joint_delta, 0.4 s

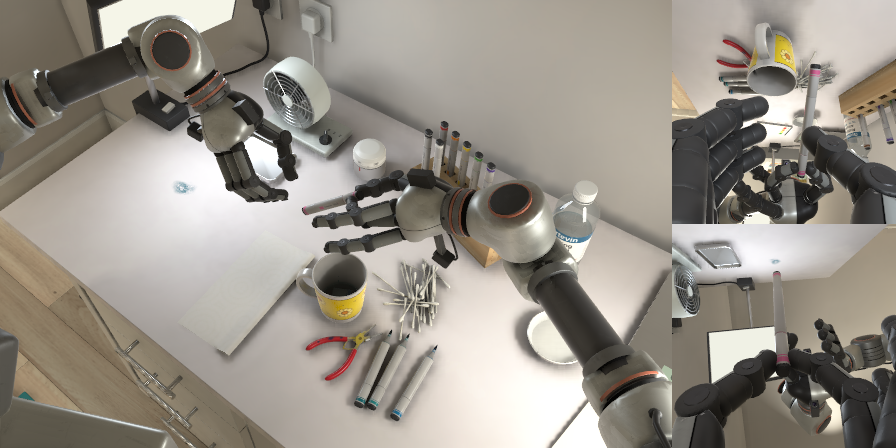R joints -49 103 42 109 -16 43 11, 538 -265 234, 31 88 -37, -94 34 3, 4, tips 0 -13 144, 23 80 144, 0 9 146, -23 80 144. L joints 98 7 -83 63 -58 76 37, 548 -144 230, -17 -58 -80, 95 -32 3, 27, tips 0 23 145, 23 -21 146, 0 -22 146, -23 -22 146. Torso joints 496. Base. Camera -41 -391 910, 61 17 -78, 23 -97 -4

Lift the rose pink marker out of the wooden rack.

R466488495560601463365496t500523488i500498501m500466478r500498501 L499501500501499499500499t500500501i500500500m500500500r500500500 T501 B500500500
